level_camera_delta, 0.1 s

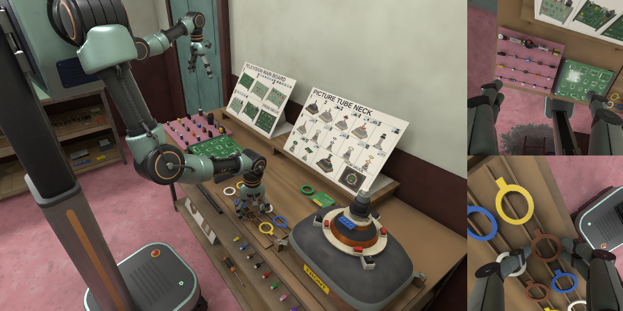R 36 734 701, 0 100 0, -99 0 -13, 44, tips 0 -30 146, 12 32 147, -12 30 147. L -180 400 1334, 0 100 0, 69 0 -72, 126, tips 0 75 145, 12 -74 147, -12 -74 147. Base. Camera 760, -2 56 83, 100 4 0

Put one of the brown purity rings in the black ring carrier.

R501502500500500500482t500520494i500483496m500483496 L501500500 B500500500
